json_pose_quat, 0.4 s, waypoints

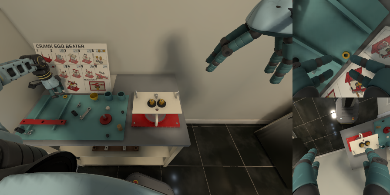R 403 -118 420, 0 0 -100, 0 100 0, 112, tips 19 -66 131, 19 66 131, -19 66 131, -19 -66 131. L 401 649 54, -1 -2 -100, 62 78 -2, 34, tips 19 25 109, 19 -25 109, -19 -25 109, -19 25 109. Base. Camera 126 25 585, 60 19 -78, 30 -95 0
{"right": {"position": [0.403, -0.118, 0.420], "rotation": [0.000, 0.000, -1.000, 0.001], "gripper": 0.112, "thumb": [0.019, -0.066, 0.131], "index": [0.019, 0.066, 0.131], "middle": [-0.019, 0.066, 0.131], "ring": [-0.019, -0.066, 0.131]}, "left": {"position": [0.401, 0.649, 0.054], "rotation": [0.002, -0.331, -0.944, 0.010], "gripper": 0.034, "thumb": [0.019, 0.025, 0.109], "index": [0.019, -0.025, 0.109], "middle": [-0.019, -0.025, 0.109], "ring": [-0.019, 0.025, 0.109]}, "base": [0.000, 0.000, 0.000]}

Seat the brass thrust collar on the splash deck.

{"right": {"rotation": [0.001, 0.000, -1.000, 0.001]}, "left": {"position": [0.399, 0.674, 0.032], "rotation": [0.001, -0.323, -0.946, 0.000]}}
